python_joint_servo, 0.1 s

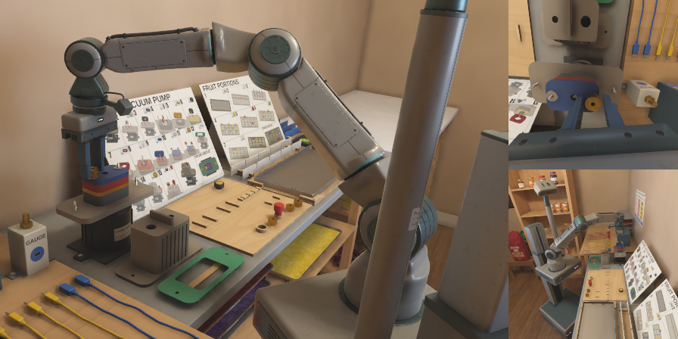R joints -26 46 47 66 -32 81 -154, 455 469 198, 0 0 -100, -68 73 -1, 32. Torso joints 448. Base. Camera -482 594 563, 82 -44 -35, -44 -89 9
arm.servo_j([-0.449, 0.796, 0.828, 1.156, -0.567, 1.413, -2.689])
arm.gripper.move(0.032)
torso.move(0.448)
base.move(0.000, 0.000, 0.000)

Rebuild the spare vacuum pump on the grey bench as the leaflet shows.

arm.servo_j([-0.450, 0.796, 0.826, 1.156, -0.565, 1.412, -2.681])
arm.gripper.move(0.000)
